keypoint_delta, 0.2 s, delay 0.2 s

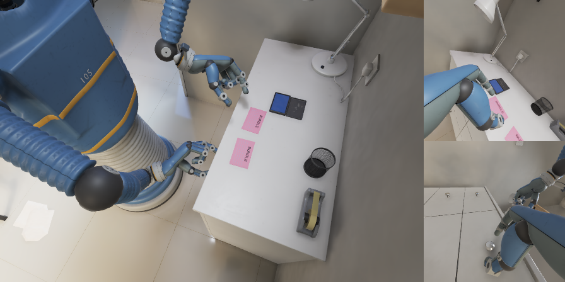R -58 966 436, 92 36 -12, 31 -52 79, 52, tips 27 20 195, 26 127 199, 11 70 119, -19 64 106. L 56 721 615, 51 58 -64, -71 -14 -69, 47, tips 27 -25 198, 26 -125 200, 11 -70 120, -18 -64 106. Camera 1057, -5 87 49, 100 6 0

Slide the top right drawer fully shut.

R433478513503498503500502496t500504503i500499500m500500500r500500500 L499499501497500496503502503t500500500i500501500m500501500r500500499
